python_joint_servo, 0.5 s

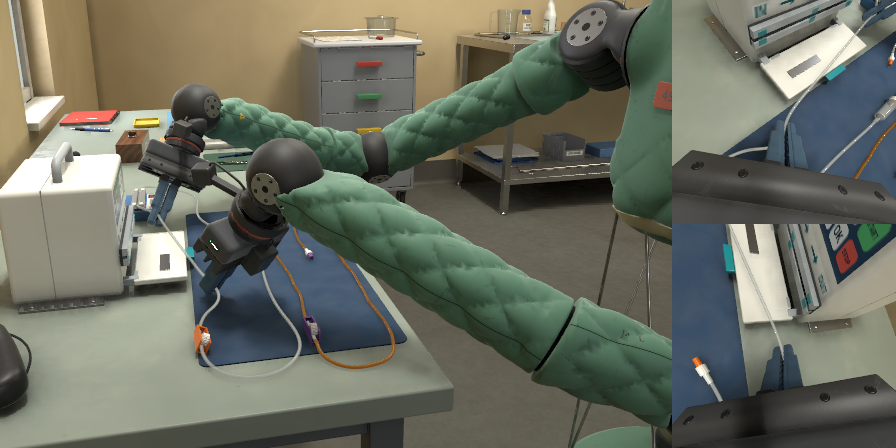R joints 34 53 -19 97 -109 74 -61, 860 -478 29, 52 36 -77, 85 -27 45, 2. L joints 56 9 -51 86 -123 76 -10, 876 -191 22, 25 -58 -78, -92 -40 0, 2. Torso joints 517. Camera 1168 621 387, -48 -81 -32, -86 51 -1
right.servo_j([0.595, 0.924, -0.327, 1.700, -1.910, 1.292, -1.057])
right.gripper.move(0.002)
left.servo_j([0.983, 0.161, -0.887, 1.503, -2.146, 1.326, -0.174])
left.gripper.move(0.002)
torso.move(0.517)

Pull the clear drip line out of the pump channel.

right.servo_j([0.595, 0.924, -0.327, 1.701, -1.910, 1.293, -1.055])
right.gripper.move(0.020)
left.servo_j([0.983, 0.159, -0.886, 1.503, -2.146, 1.328, -0.173])
left.gripper.move(0.025)
